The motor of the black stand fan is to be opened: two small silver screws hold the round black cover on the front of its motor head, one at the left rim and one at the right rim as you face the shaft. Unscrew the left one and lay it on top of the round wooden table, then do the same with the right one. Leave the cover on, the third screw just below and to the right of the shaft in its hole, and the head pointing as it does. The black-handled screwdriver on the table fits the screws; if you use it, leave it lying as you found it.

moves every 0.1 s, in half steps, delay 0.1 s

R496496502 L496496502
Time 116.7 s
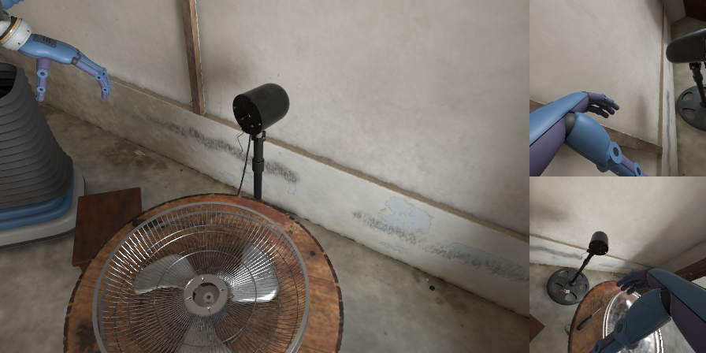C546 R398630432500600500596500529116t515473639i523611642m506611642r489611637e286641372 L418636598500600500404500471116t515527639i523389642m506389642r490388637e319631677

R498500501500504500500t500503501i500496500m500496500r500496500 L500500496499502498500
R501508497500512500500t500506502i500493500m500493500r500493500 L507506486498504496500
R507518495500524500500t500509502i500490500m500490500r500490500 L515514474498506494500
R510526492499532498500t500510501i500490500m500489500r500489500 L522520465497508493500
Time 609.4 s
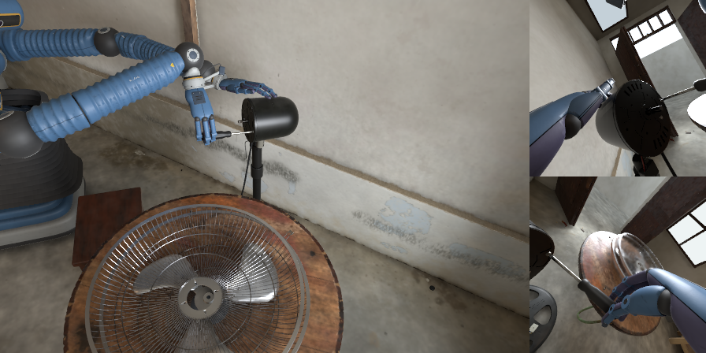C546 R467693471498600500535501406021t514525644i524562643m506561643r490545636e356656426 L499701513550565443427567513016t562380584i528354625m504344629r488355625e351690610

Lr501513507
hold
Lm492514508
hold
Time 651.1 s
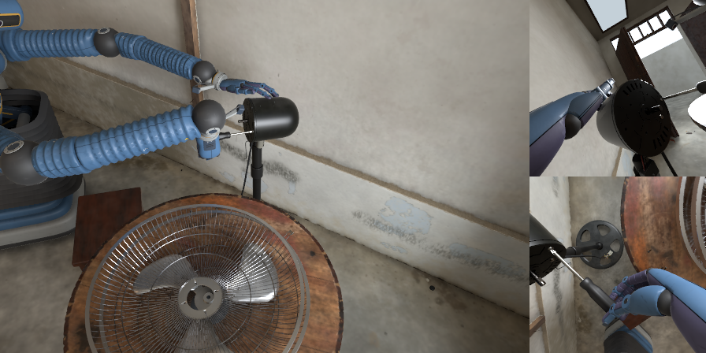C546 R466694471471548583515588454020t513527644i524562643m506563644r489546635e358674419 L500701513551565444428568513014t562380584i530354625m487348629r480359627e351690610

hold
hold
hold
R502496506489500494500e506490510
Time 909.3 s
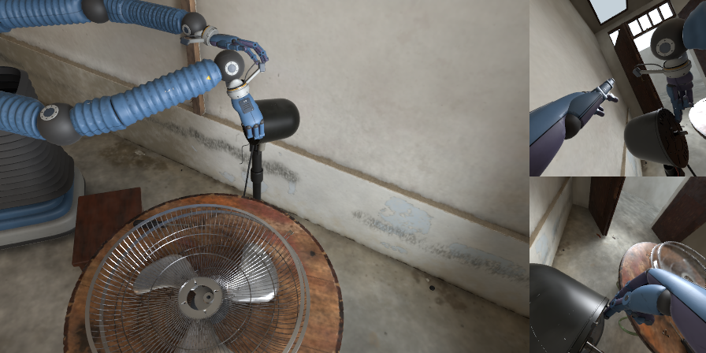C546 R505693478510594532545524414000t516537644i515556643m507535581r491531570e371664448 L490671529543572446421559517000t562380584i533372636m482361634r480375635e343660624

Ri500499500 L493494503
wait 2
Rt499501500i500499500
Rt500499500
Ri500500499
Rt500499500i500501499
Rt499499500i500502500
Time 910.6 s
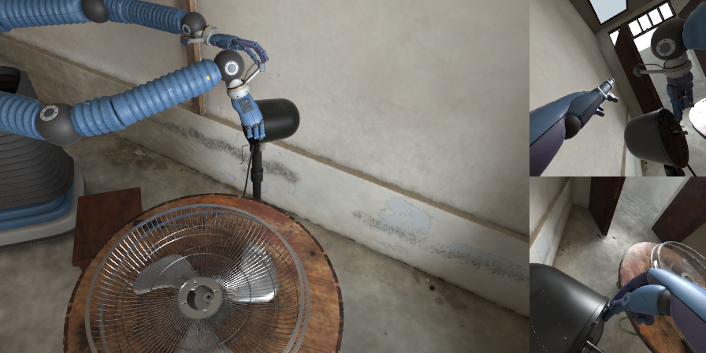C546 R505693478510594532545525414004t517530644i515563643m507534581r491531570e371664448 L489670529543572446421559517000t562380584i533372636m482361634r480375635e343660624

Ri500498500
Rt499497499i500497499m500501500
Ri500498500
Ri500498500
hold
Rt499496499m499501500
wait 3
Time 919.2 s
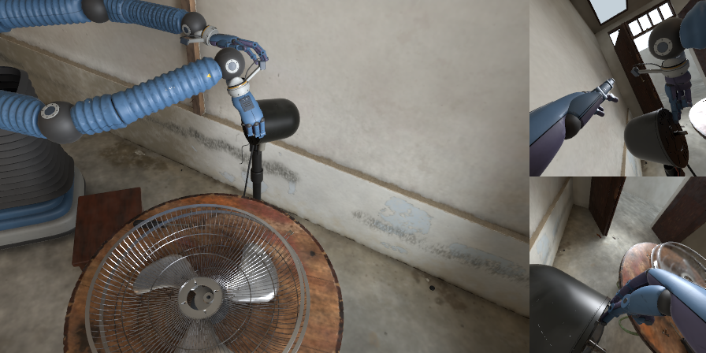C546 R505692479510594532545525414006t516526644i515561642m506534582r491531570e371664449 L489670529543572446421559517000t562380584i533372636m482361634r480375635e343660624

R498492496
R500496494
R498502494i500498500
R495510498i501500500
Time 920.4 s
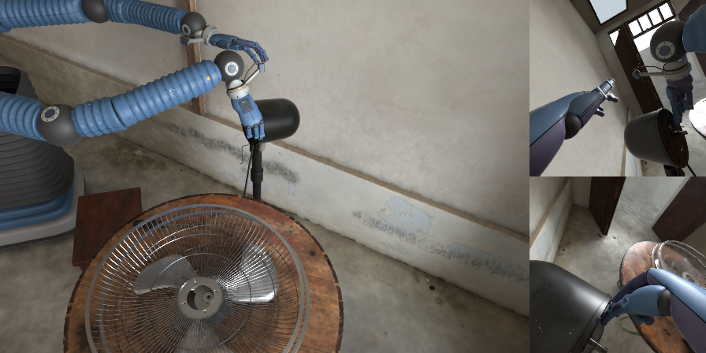C546 R505694479510594532545524414006t516526644i515561642m505534582r491531570e371665448 L489670529543572446421559517000t562380584i533372636m482361634r480375635e343660624

R498488501i500498500
R498488501t499497500
R498488501i500497500
R498488501m499501500
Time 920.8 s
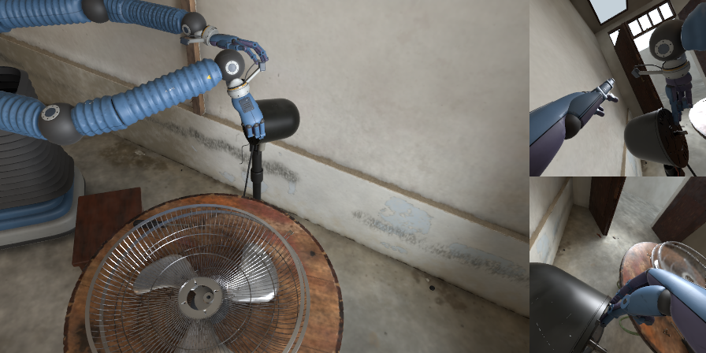C546 R505693479510594532545525414009t516524644i515562643m505534582r491531570e371665449 L489670529543572446421559517000t562380584i533372636m482361634r480375635e343660624

R496488502
R497490503i499496499
R497490503i499496498
hold
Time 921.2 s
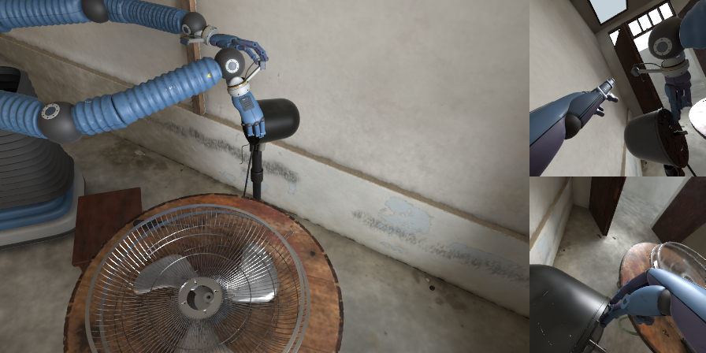C546 R505692479510594532545525414009t515524644i515561643m504534582r491531570e372664450 L489670529543572446421559517000t562380584i533372636m482361634r480375635e343660624

R495492504i500495498
hold
R496496502m499501500
hold
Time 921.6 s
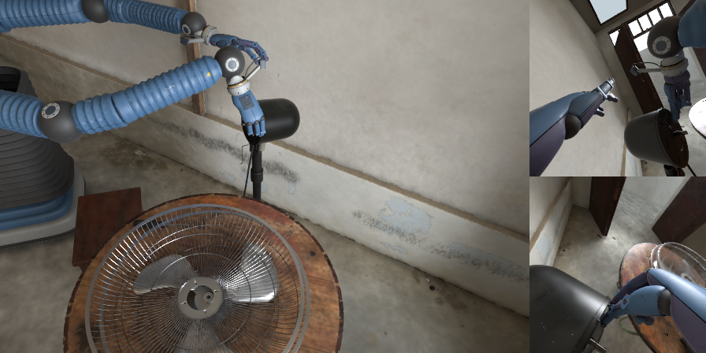C546 R505691480510594532545524414008t515524644i516560642m504534581r491531570e372664450 L489670529543572446421559517000t562380584i533372636m482361634r480375635e343660624

Ri500497499m498500500
R498496496
R499496492
R497500488
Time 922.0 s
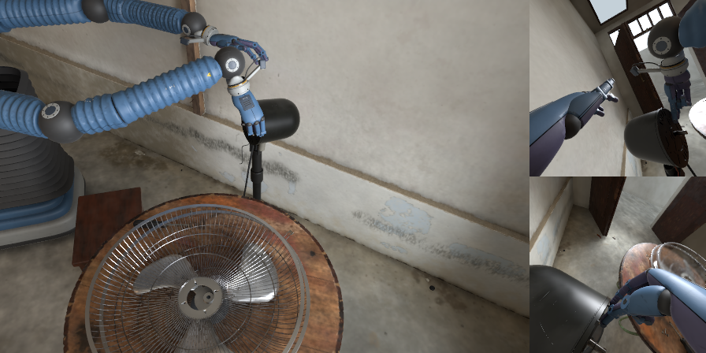C546 R505691479510594532545524414008t515523644i516559642m503534581r491531570e372664450 L489670529543572446421559517000t562380584i533372636m482361634r480375635e343660624

R495502487i501501501m499501500
R492502490i502502501m498501500
R490500496
R491498499
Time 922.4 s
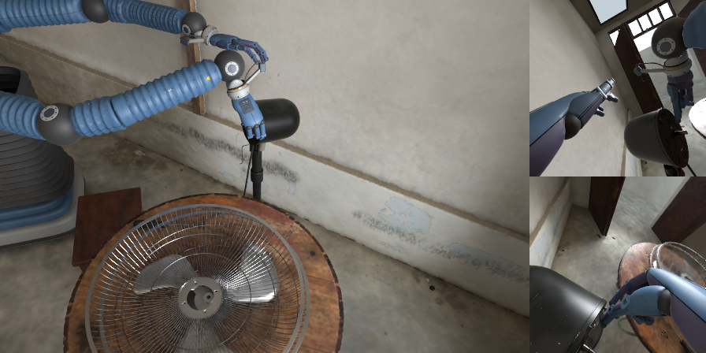C546 R505692477510594532545524414008t515523644i518559642m502534581r491531570e371665448 L489671529543572446421559517000t562380584i533372636m482361634r480375635e343660624

hold
R496494502
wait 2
Rt500504500i500498500
Ri500497500
Ri500496500
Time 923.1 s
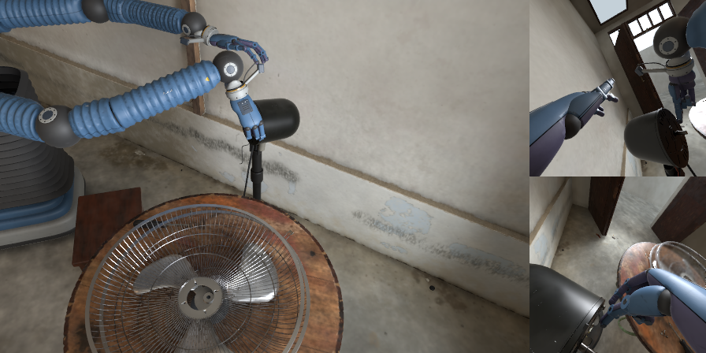C546 R504693476510594532545525414008t515524644i519560642m501534581r491531570e371665447 L489670529543572446421559517000t562380584i533372636m482361634r480375635e343660624

hold
Rt500504500i500497498
Rt500501500i500499500
Ri500500499
Rt500506500i500494498m500501499r500500498
Rt501513499i501488495m500500497r500500496
Rt501516499i501486495m500500497
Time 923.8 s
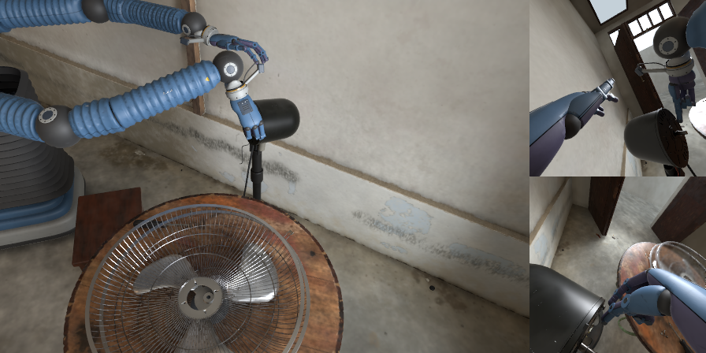C546 R504693476510594532545525414002t515529644i520557642m501534581r491532570e371665447 L489670529543572446421559517000t562380584i533372636m482361634r480375635e343660624

Rt499494500i498507502m500500502r500500502
Rt499498500i498509503
Rt499491500i499505503m499500503
hold
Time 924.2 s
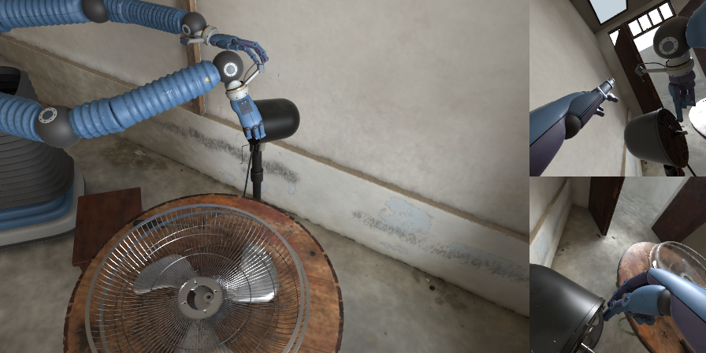C546 R504693476510594532545525414000t515533644i520556641m502534580r491532570e371665447 L489670529543572446421559517000t562380584i533372636m482361634r480375635e343660624

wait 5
Rm501500500
hold
hold
R499494503505514507500i499499500
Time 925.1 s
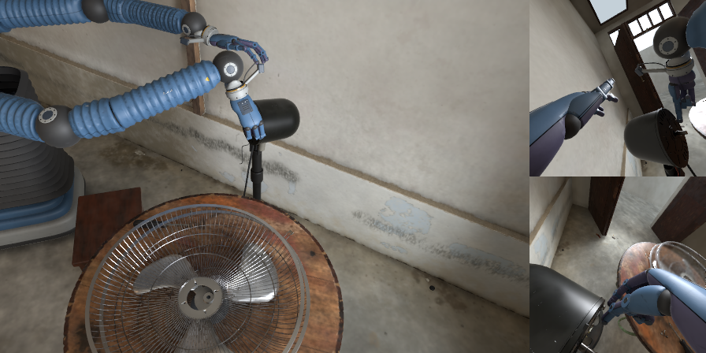C546 R504693476510594532545525414002t515528644i520556643m502534581r491532571e371665447 L489670529543572446421559517000t562380584i533372636m482361634r480375635e343660624

R500494504507526512500
R501496508509532516500
R500496506508532514500
R500494506506520508500
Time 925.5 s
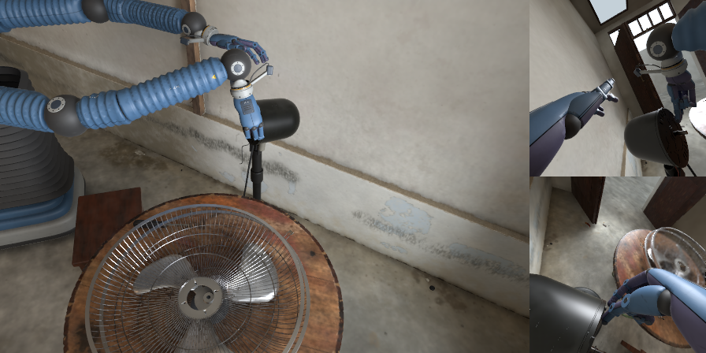C546 R505693477508593536526533409002t515528644i520556643m502534581r491532571e373663455 L489670529543572446421559517000t562380584i533372636m482361634r480375635e343660624

R497494503
R495496504i499500500
R495496504 L494494500
hold
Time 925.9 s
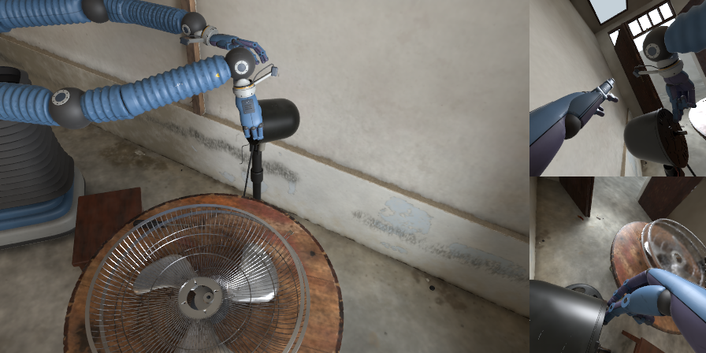C546 R505693478507593537520535408002t515528644i519556643m502534581r491532571e375661461 L489670529543572446421559517000t562380584i533372636m482361634r480375635e343660624

Ri499499499
Rt500499500
Ri498498499
R494494502t500498500 L492496501
hold
Ri498497499
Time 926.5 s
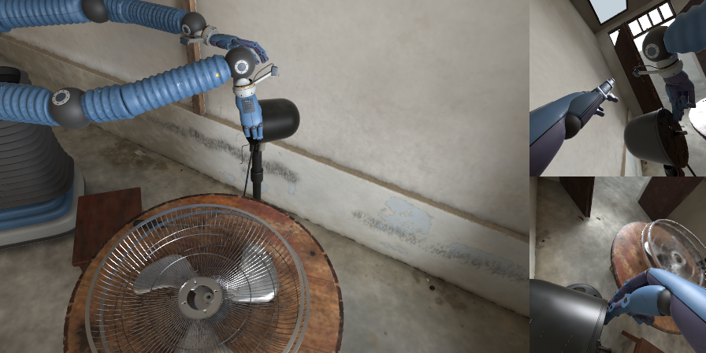C546 R505692478507593537520535408002t515528644i518557642m502534581r491532571e375661461 L489670529543572446421559517000t562380584i533372636m482361634r480375635e343660624

Rm499501501
R496496502t500498500
hold
R497496499m498501501
R497494497499496498500i499497500
R497494499498490496500i501498500m498501501
R497496499500484494500i503499500m498501501
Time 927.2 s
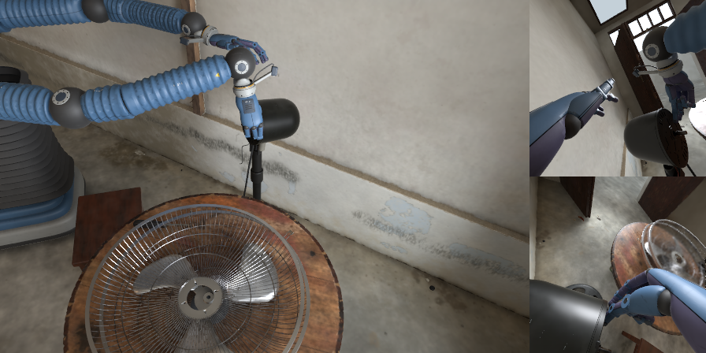C546 R505692478507593537521535409003t514527644i518556642m502533580r491532571e375661461 L489670529543572446421559517000t562380584i533372636m482361634r480375635e343660624

R496496500499480492500m498501501e497510482
R496496500499480492500i502500500m498501501
R496494502499480492500t500503500i499499499m501501500r500499499
R499494503500484494500t500508500i498495498m502500497r500500496 L494494502
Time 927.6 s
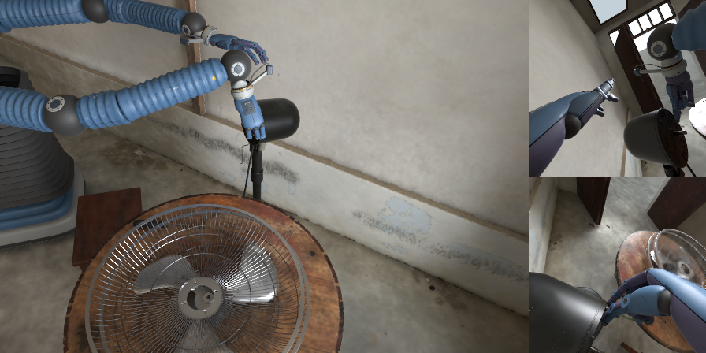C546 R505693477507593537535532412003t515526644i521555642m500534581r491532571e373662454 L489671528543572446421559517000t562380584i533372636m482361634r480375635e343661624

Ri498494497m503499496
R497494503t500506500i498495498m503500496r501500496
Rt500495500i498503502m501500502r501500502
R496494506i497505503m501500503
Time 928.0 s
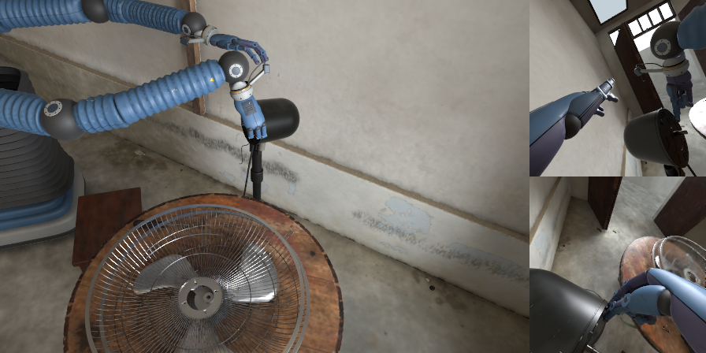C546 R506693477507593537542531414000t515533644i519552640m503534578r491532567e372663452 L489671529543572446421559517000t562380584i533372636m482361634r480375635e343661624

hold
R496496506i499501500r500499502
Ri500499499m500501501
Ri500498499
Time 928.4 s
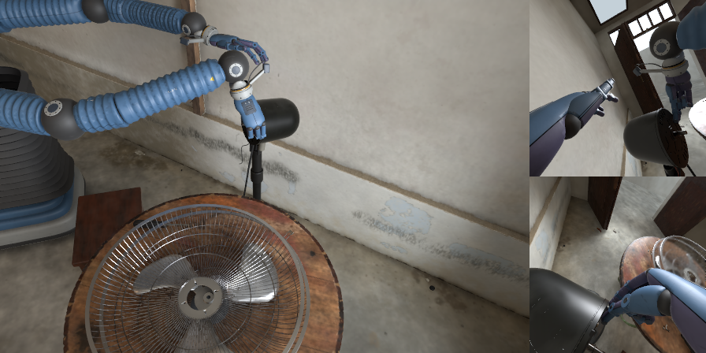C546 R506692478507593537542531414002t516528644i517558643m504533580r492532570e372663452 L489670529543572446421559517000t562380584i533372636m482361634r480375635e343661624

hold
Ri499498499
R496494502
Ri499497499
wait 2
R494496502
hold
R495498504
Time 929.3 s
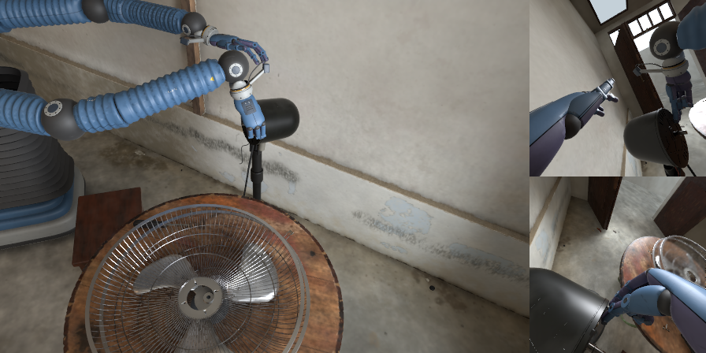C546 R505693478507593537542531414002t516528644i516557642m504533580r492531571e372664452 L489670529543572446421559517000t562380584i533372636m482361634r480375635e343661624

R495498504i499497500m499501501
Ri499496499
hold
hold
